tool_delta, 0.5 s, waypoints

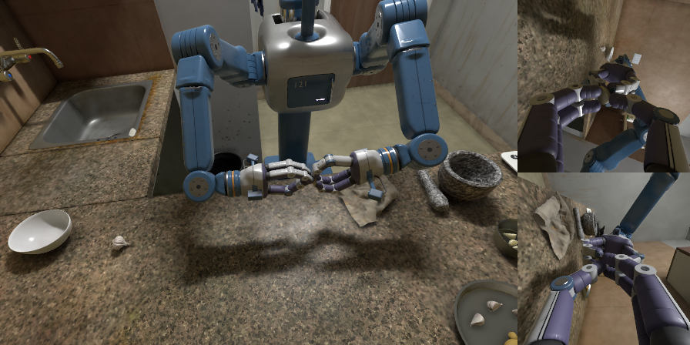R 74 462 404, 100 4 7, 4 -100 0, 0, tips 0 -6 145, 12 6 146, -12 6 147. L 90 464 405, -97 24 -4, -23 -96 -17, 9, tips 0 15 130, 12 -12 130, -12 -11 131. Camera 618, -5 73 68, 100 7 0

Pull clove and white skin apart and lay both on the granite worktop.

R500498497496500500500t500503498i500495498m500496498 L501501498500500500491t500496497i500503498m500505498
